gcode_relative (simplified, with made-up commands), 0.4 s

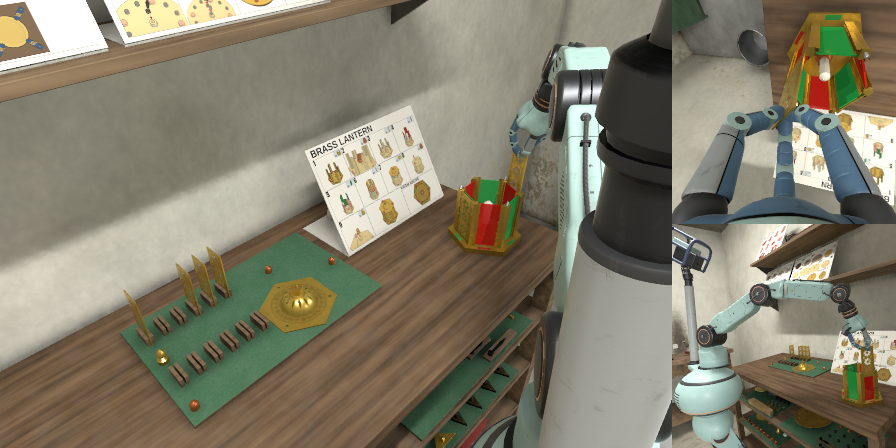R 405 -640 1051, 31 -19 -93, 48 88 -2, 0, tips 0 -8 146, 6 5 146, -5 5 146. Base. Camera -61 406 1587, 61 -55 -57, -69 -72 -5

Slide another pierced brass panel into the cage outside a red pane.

G91 G1 X0.9 Y1.7 Z-52.1 A0.0 B0.0 C0.0 S21.5
